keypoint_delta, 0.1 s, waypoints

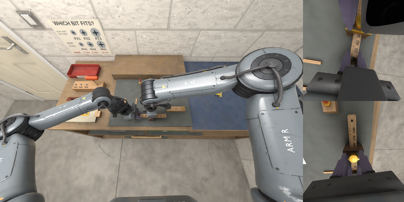R -3 601 198, 0 100 0, 14 0 -99, 33. L -78 642 198, 47 88 1, 0 1 -100, 19. Base. Head -1 65. Camera 685, 0 90 43, 100 0 0

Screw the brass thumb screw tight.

R500499500486501496515501504 L500500501499500508500501486 B500499500 E503500
